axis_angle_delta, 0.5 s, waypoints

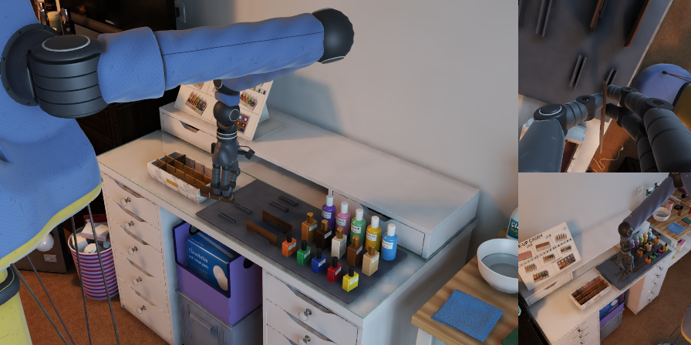R 644 -157 108, -6 -1 -100, -99 -16 6, 0, tips 0 -11 176, 15 9 177, -15 9 178. Base. Camera -639 -1132 1136, 71 48 -51, 55 -83 -1

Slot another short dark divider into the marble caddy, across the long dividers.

position: 7.4 14.1 1.1; rotation: 0.00 -0.01 1.00 35.1; thumb: 0.0 2.2 -1.2; index: 0.0 -1.6 -0.8; middle: 0.0 -1.8 -0.8
base: 0.0 0.0 0.0
